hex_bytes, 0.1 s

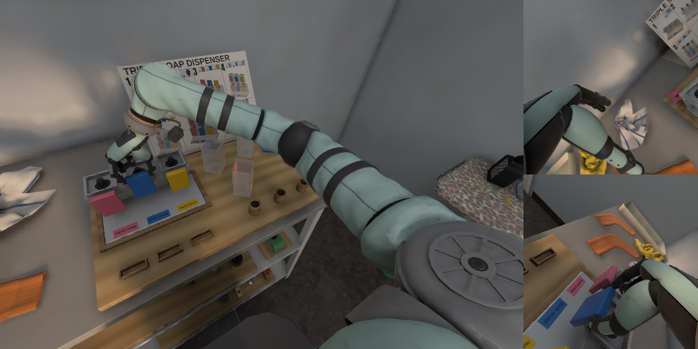R -254 363 311, 0 100 -1, -86 0 -51, 28, tips 13 11 104, 13 66 106, 5 38 53. L -450 128 159, 0 100 0, 51 0 -86, 81, tips 13 10 103, 18 -89 104, 3 -90 105. Base. Head -31 41. Camera 1369, 5 74 67, 100 -7 0

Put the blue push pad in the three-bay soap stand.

8037FE819800800800D6E800800800800800800800800800800800800800800800000800800800800800800800800800800800800800800
